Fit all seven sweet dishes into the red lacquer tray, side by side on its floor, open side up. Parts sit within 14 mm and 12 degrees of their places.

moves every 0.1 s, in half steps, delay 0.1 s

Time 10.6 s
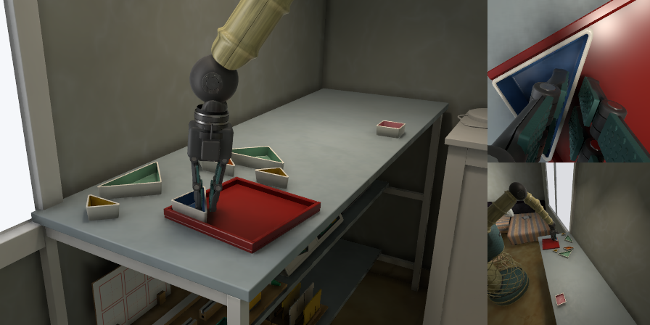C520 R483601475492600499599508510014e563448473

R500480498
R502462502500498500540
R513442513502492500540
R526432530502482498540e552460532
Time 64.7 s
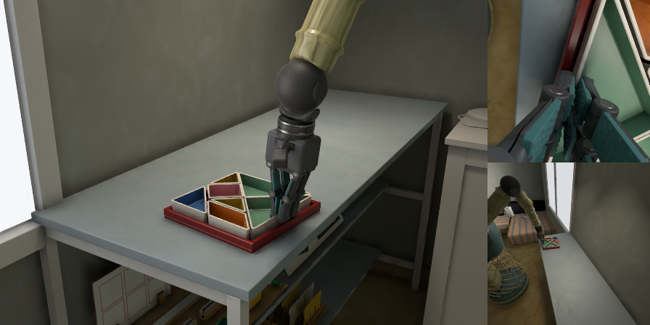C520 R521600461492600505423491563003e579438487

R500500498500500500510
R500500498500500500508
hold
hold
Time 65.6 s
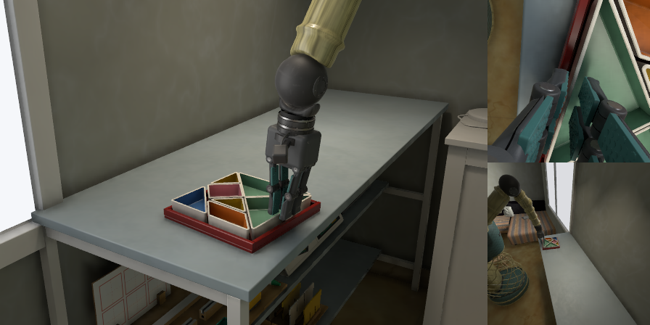C520 R521597461492600505423491563017e582437488

R516418497498500496540e571472541
R524416496496500496540e575474541
R533418492496500494540e576474537
R539422489495500492520
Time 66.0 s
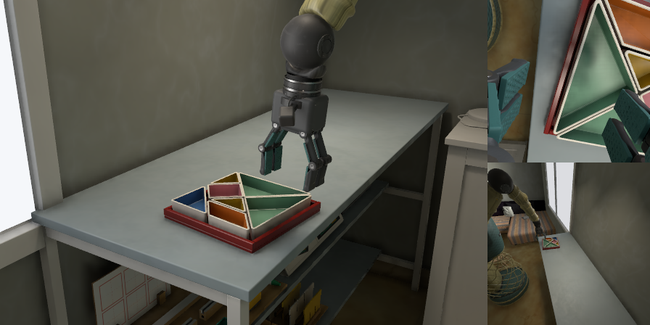C520 R524580461494600504422493563092e596430495

R537434491495500492500
R528448494496500494500
R520466495
R512478495498500496500
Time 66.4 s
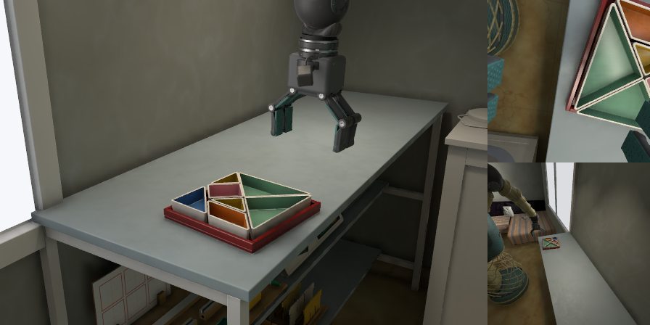C520 R531567459498600501422498563112e610426500

hold
R500498500
hold
hold
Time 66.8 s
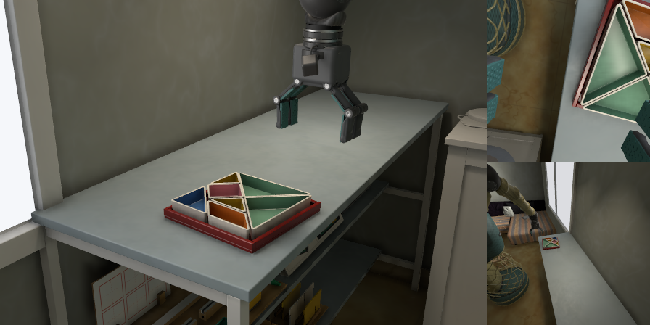C520 R533563458500600500422500563112e613425501

hold
hold
hold
hold
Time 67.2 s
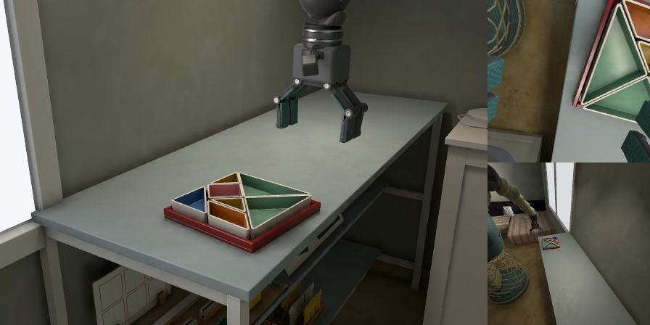C520 R533563458500600500422500563112e613425501

hold
hold
hold
hold
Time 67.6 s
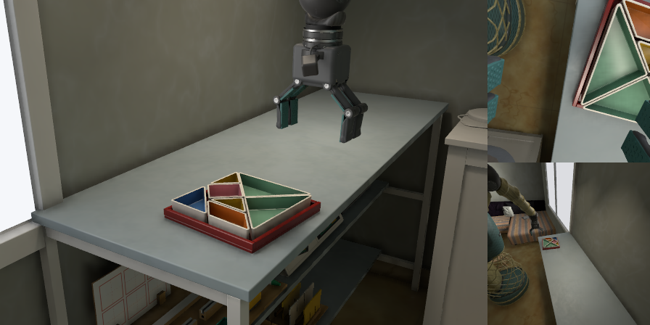C520 R533563458500600500422500563112e613425501

hold
hold
hold
hold
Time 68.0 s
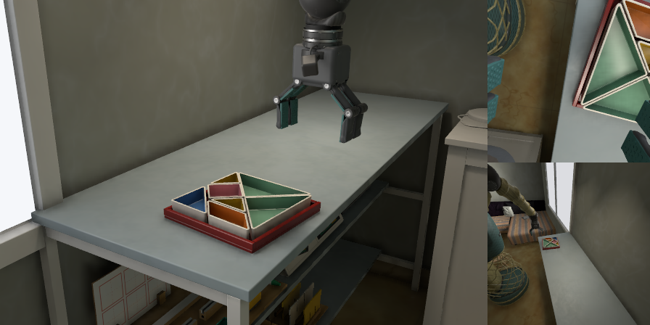C520 R533563458500600500422500563112e613425501

done
